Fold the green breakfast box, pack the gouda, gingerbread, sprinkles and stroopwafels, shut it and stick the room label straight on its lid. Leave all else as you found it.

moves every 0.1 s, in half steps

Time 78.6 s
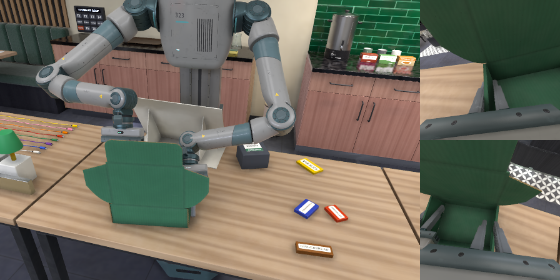C529 R437651445501593463400503505020e361589513 L490675430503560420401512505018e569609487

R645502478525496483500e601516418 L498500489502498496500
R648502478527494482500
R647500481527494482500
R646498482526494481500
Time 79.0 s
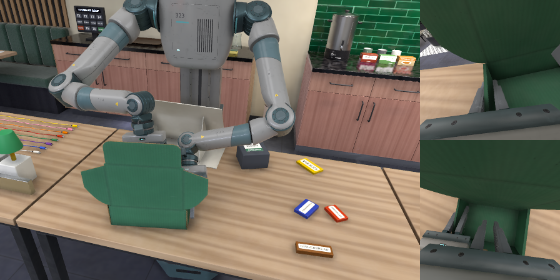C529 R461651440511597478401512503020e378592500 L490675429504560420401512505018e568609487

R647500484524496482500
R646500482524496482500
R640500482524496482500e616500450
R600498487517496486500
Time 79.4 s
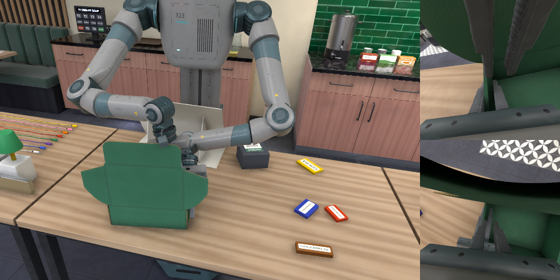C529 R484651437521597492402522503020e397593491 L490675429504560420401512505018e568609487

hold
hold
hold
R500498503
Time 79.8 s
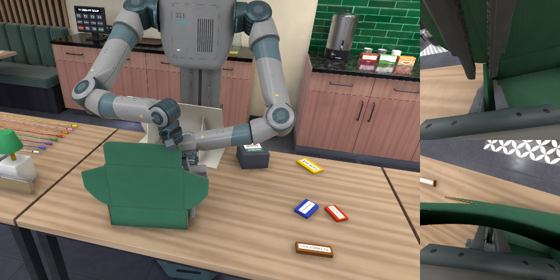C529 R489651437524597494403524503020e403593489 L490675429504561420401512504018e568609487

hold
hold
R500514500500500500480
R498528501
R498540501
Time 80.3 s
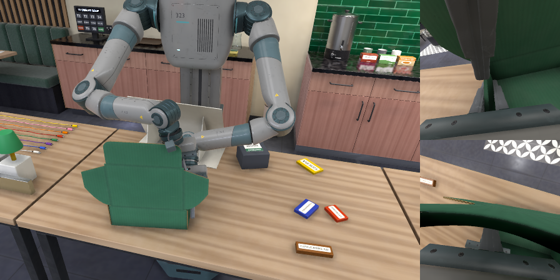C529 R489653437524597494403524503000e403594489 L490675429504561421401512504018e568609487

R500542503
R500538503 L500500500
R501534502 L499502498496500495500
R501528502 L500504497495500497500
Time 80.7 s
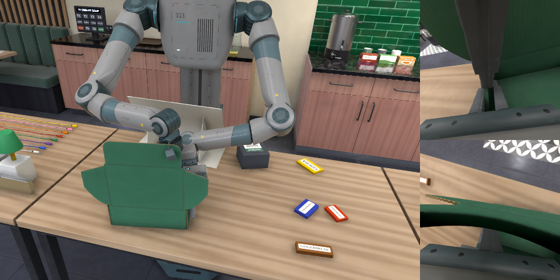C529 R489659437524597494403524503000e404596491 L490675429504561421401513505017e568609487

R503530503 L500506497492500497500
R504538502 L499508496490500498500
R505544503 L499508496489500499500
L499510496
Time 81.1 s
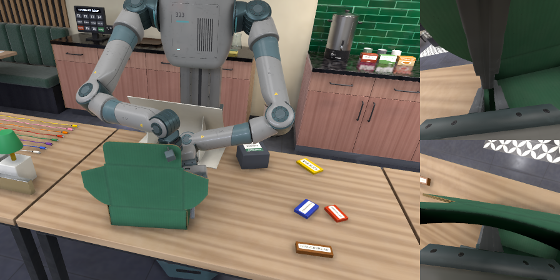C529 R489660437524597494403525503000e404597491 L490675428504560420401513505018e568608487

R507542502
hold
hold
hold
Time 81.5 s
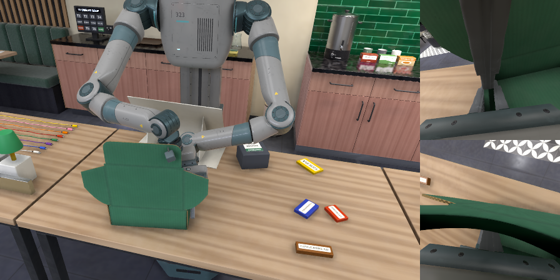C529 R489660437525597495403525503000e405597491 L490675428503560420401513505018e568608487

R503500503
R493462504498500504532
R465444509494502508500
R430436513489502512500e433468502
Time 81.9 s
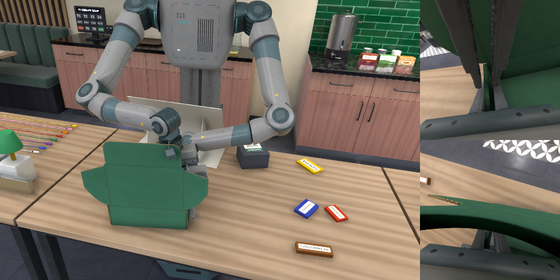C529 R488657437523597494403523502031e403596490 L490675428504559420401513505017e568609487

R388454520485504516500e407470517
R362476524483504520500
R348490526483504523500 L500512497492500497509
R345494526483502523500
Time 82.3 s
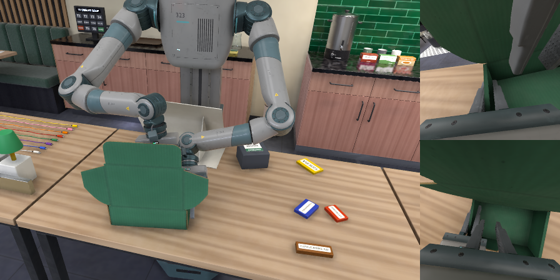C529 R468651440513598485401513503032e387591495 L490675428504559420401513505017e568609487

R345496526484502524500
R355496525484504524500 L500512497493498498500
R395496519
R443498510492502509500
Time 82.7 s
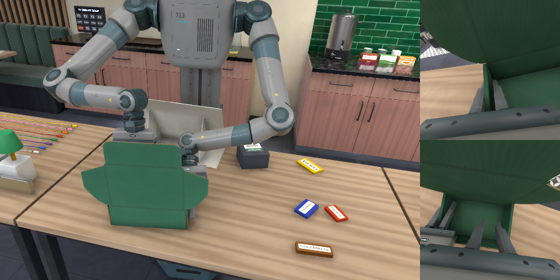C529 R444650444500597475400501504032e371589503 L490675428504559419401513505017e568609487

hold
hold
R500500500501500502500
hold
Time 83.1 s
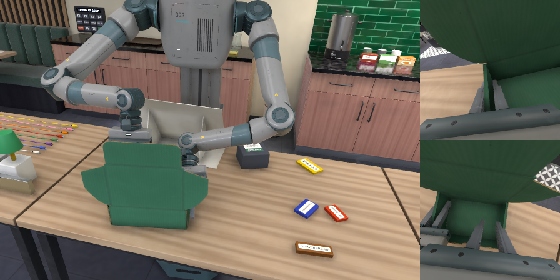C529 R442650445499597474400500504032e369589505 L490675428504559419401513505017e568609487

hold
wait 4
R499498498
hold
hold
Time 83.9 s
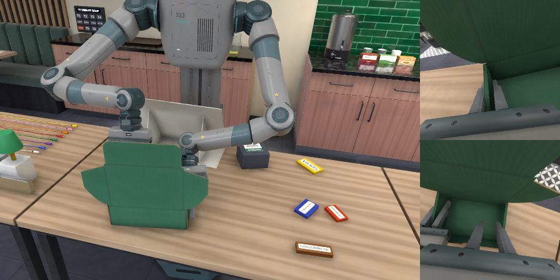C529 R442650444498597475400499504032e370588504 L490675428504559419401513505017e568609487

R500500500 L499504493500496497519
L498494494509496498500
L497464505523494502500e503474476
L498430525535494507500e519458467
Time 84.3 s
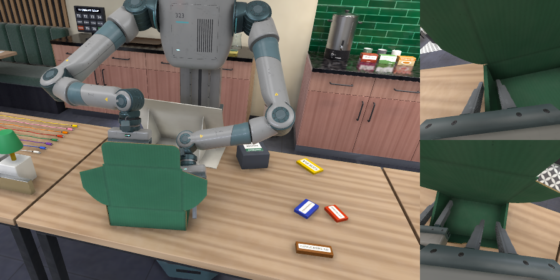C529 R441650444498597475400499504032e370588504 L489673428505566425401513504036e567608486

L500406545545496512500e530446461
L500398552551496514500
L500396555554496514500
L498400552551496514500
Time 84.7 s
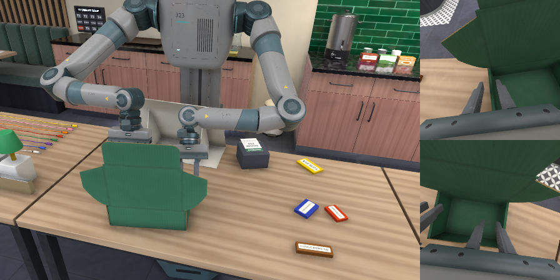C529 R442650444498597475400499504032e369588504 L489657436501584446400504504036e572599480

L497426539538498510500
hold
hold
L501494504503500500500
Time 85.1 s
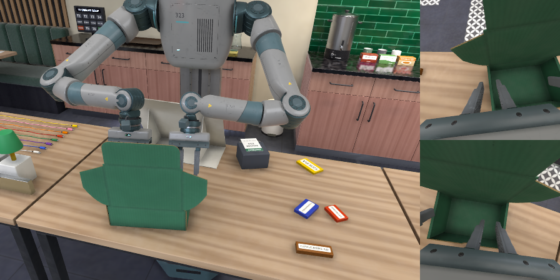C529 R442650444498597475400499504032e369588504 L489650439499590457400500504036e574595477

hold
L501498502
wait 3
L504500502
hold
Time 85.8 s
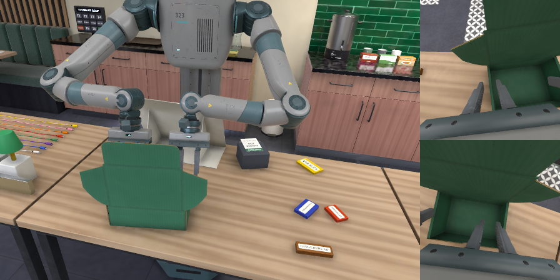C529 R442650444498597475400499504032e369588504 L489650439499591458400500504036e574595477

hold
hold
hold
R471480530e466482519 L553492510503494500540e545490506
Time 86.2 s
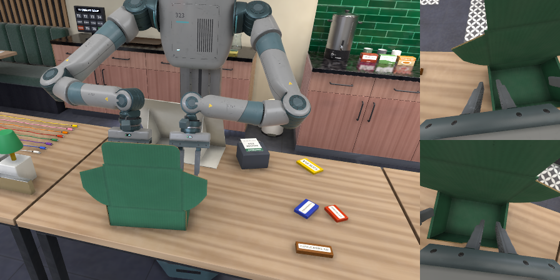C529 R442650444498597475400499504032e369588504 L489650439499591458400500504039e574595477

R440462559 L607486516503490500540e594480520
R414456585 L652478522506486500523e632470534
R412466594 L664476528506484500500e643466546
R411484596 L668476529507484499500e642462554
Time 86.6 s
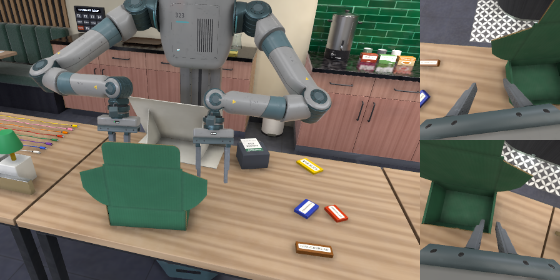C529 R429644457498597474400500504032e357583513 L512647443501592460400500496077e592591482

R408498593 L668480529507482499500e640456561
R402510595 L663482536507482499500e637452569
R405514592 L658486546507482499500e633448578
R431512570 L654488559507484499500
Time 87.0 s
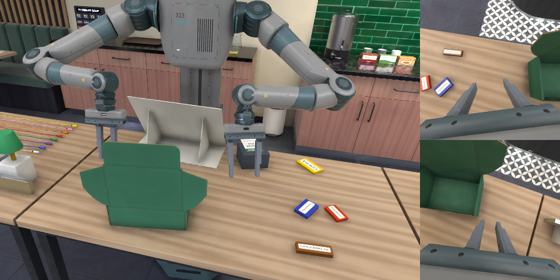C529 R413646472498597474400499504032e343578530 L539644449505593464401500487077e615584493

R463506543 L651492573507484502500
L650496582507484502500
L648498586507484502500
L645500589507484499500
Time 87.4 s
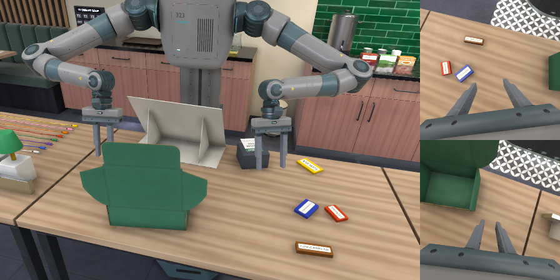C529 R410646475498597474400499504032e339576536 L563644461507595468402500478077e635573511

L642500591507484499500
L638504595508484501500
L633510599507482502500
L623524605507482502500
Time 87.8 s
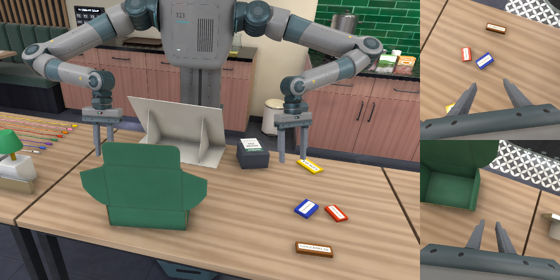C529 R410646475498597475400499504032e339576536 L586645477509596472405500469077e650557531

L612538612507482502500
L602552618507484502500
L593560623507484502500
L589566627507484502500
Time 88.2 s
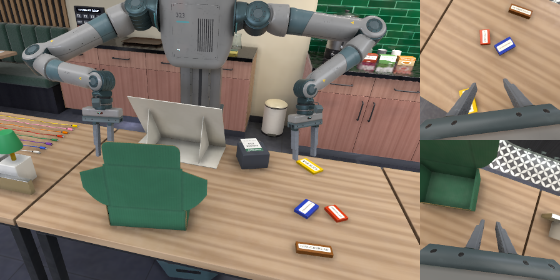C529 R410646475498597475400499504032e339576536 L603654495510597477408500460077e655541545

L587568628505484503500
L588568630505484503500
L583564624507486502500
L559546592506490500500
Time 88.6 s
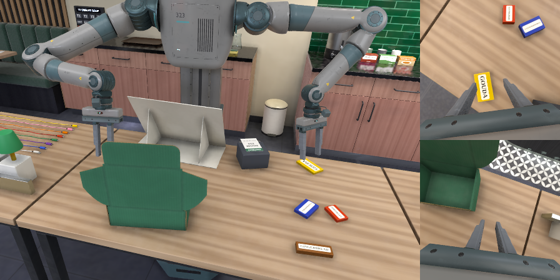C529 R410646475498597475400499504032e339576536 L617665516511598481412500452077e656532551

L532524552503494500500
hold
hold
R498500501
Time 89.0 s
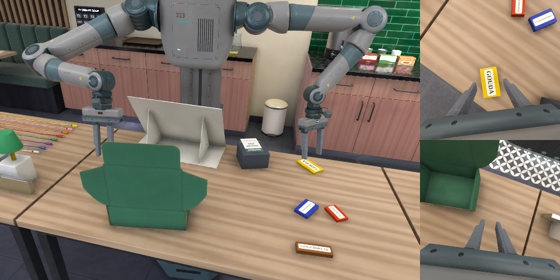C529 R410646475498597475400499504032e339576536 L619667520511598482413500450077e656531551

hold
hold
L498498501
R498498504 L497496500
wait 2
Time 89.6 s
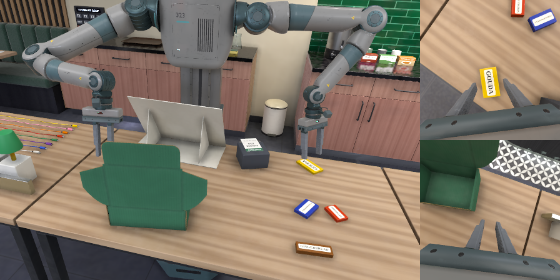C529 R410646475498597475400499504032e339576536 L619667519511598482413500451077e656531551

hold
L501514502
L504530499
L504552499
L503562500500500500497
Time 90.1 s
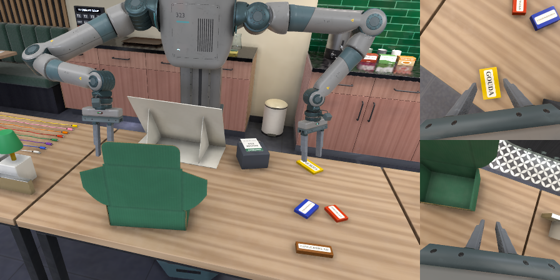C529 R410646475498597475400499504032e339576536 L620671519511598482413500450077e656535550

L501560502500500500496
L500548503
L500528503500500500497
hold
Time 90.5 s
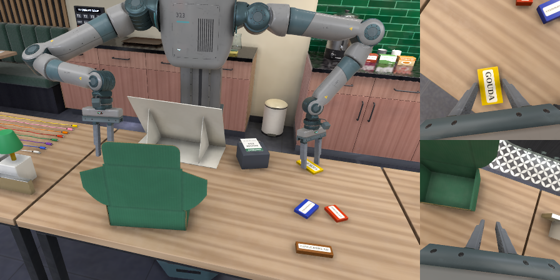C529 R410646475498597475400499504032e339576536 L620680519511598482413500450070e656543548

L498502504500500500497
hold
L498498501500500500497
L498498501
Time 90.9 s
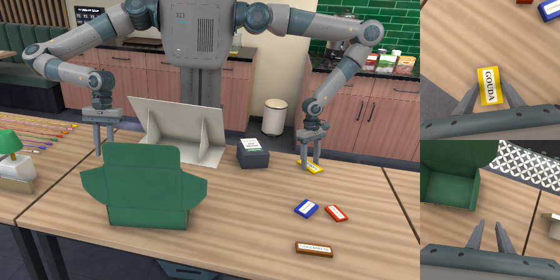C529 R410646475498597475400499504032e339576536 L620680519511598482413500450064e656543548

L498498501500500500497
hold
L500498503500500500497
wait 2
L500498503500500500496
L500498503500500500509
hold
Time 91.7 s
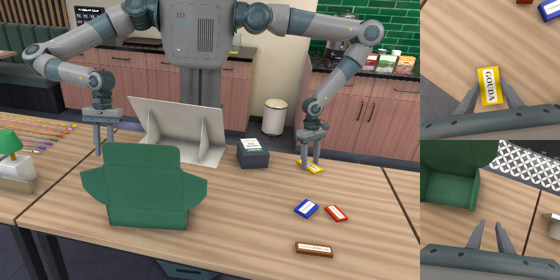C529 R410646475498597475400499504032e339576536 L620680519511598482413500451060e656543548

L500498503
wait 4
L498450501
L496404495
L482372473500502500500e505406530
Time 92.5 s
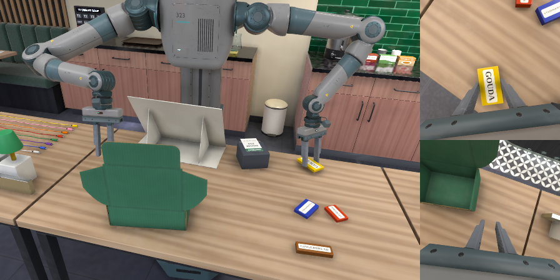C529 R410646475498597475400499504032e339576536 L620674519511598482413500450061e656538550

L464374449500506500500
L444390417500510500500
L431404393500512500500
L422414377500512500500
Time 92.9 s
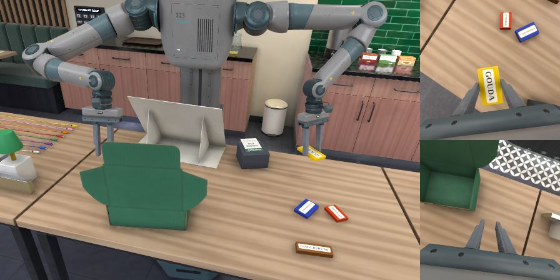C529 R410646475498597475400499504032e339576536 L613655508510598482411501454061e656529552

L419418372498512501500
L419418372498512501500
L419416372497512500500
L417416371497512500500
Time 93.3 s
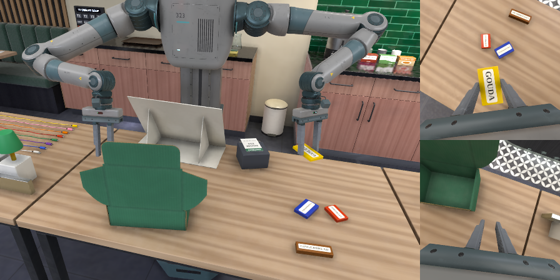C529 R410646475498597475400499504032e339576536 L600642486509598481408501460061e655539544

L416418372499514498500
L410426377500514500500e457588386
L399436383500514500500e444588374
L384450397498512501500e428584364
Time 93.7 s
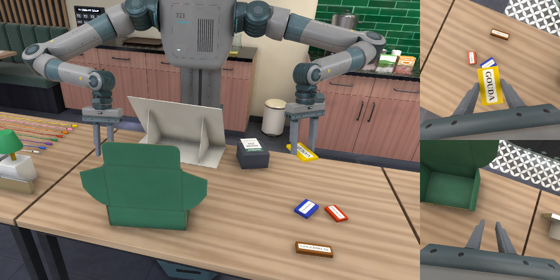C529 R410646475498597475400499504032e339576536 L586630465507598481406501467061e649553527

L369466410497512500500e412584359
L354480420497512500500e397580356
L347488426499512498500
L340494432500512500500
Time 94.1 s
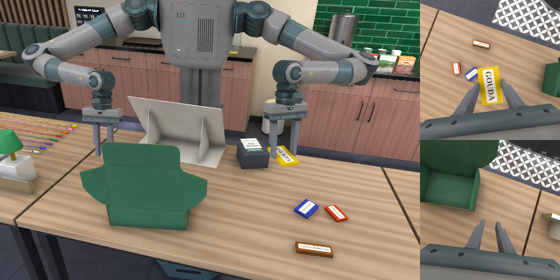C529 R410646475498597475400499504032e339576536 L563626451506598480404501474061e634567504

L339496433500512500500
L339498433498512501500
L339498433498514501500
L340500440498514501500
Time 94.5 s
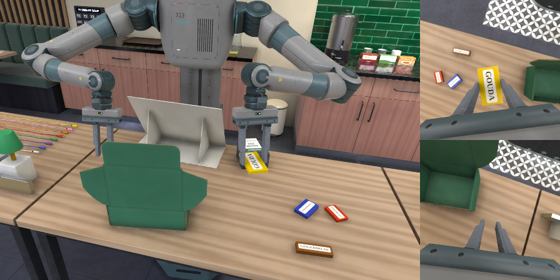C529 R410646475498597475400499504032e339576536 L537626439505598480402501480061e611575484

L339502446497514500500e355516414
L340510464498512501500e356514429
L338520481498512501500
L338530502498512501500
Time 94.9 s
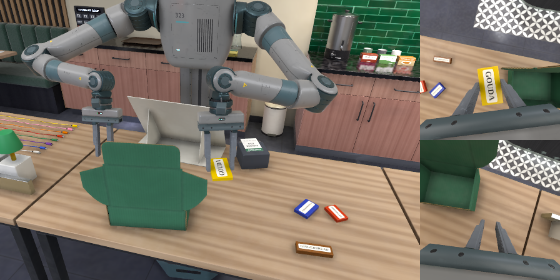C529 R410646475498597475400499504032e339576536 L511628432504598480401501487061e588578472

L337538519498514501500
L338544529498514501500
L337546535498512501500e358528488
L339546536498512501500e359524495
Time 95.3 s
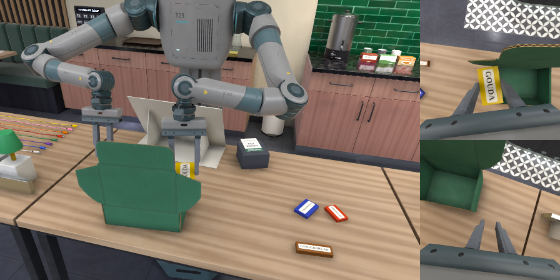C529 R410646475498597475400499504032e339576536 L484635435502598480400501495061e564584468

L339546536498512501500e357518502
L340546535498514501500e356518511
R503498503 L344548534498512501500e357516518
L375558529498510501500e383520524
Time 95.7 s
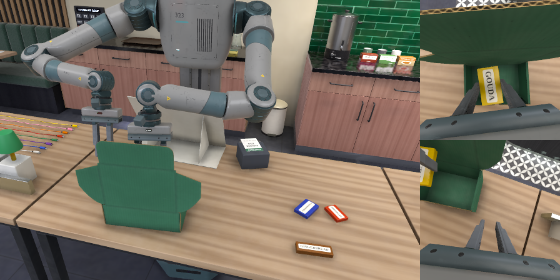C529 R410646475498597475400499504032e339576536 L457643440501598479400501502061e540586469

L410572522500508503500e416526528
L452596512e454536532
L481614506e476544534
L500632503e486552539
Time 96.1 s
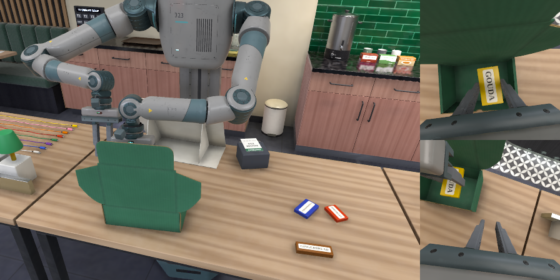C529 R410646475498597475400499504032e339576536 L445658443500598479400501505061e529591473

L504634502e486552539
L505612503e486542533
L506578500
L506540500
